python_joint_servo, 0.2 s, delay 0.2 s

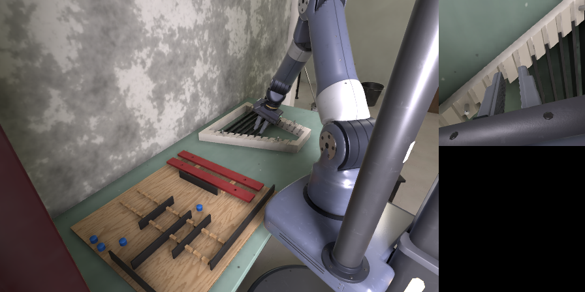R joints 26 44 96 31 28 20, 518 -162 99, 33 11 -94, 89 30 35, 20. Torso joints 529. Base. Camera -171 535 615, 70 -49 -53, -59 -81 -3
arm.servo_j([0.452, 0.776, 1.668, 0.532, 0.496, 0.352])
arm.gripper.move(0.020)
torso.move(0.529)
base.move(0.000, 0.000, 0.000)

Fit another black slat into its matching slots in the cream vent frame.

arm.servo_j([0.236, 0.673, 1.863, 0.421, 0.377, 0.648])
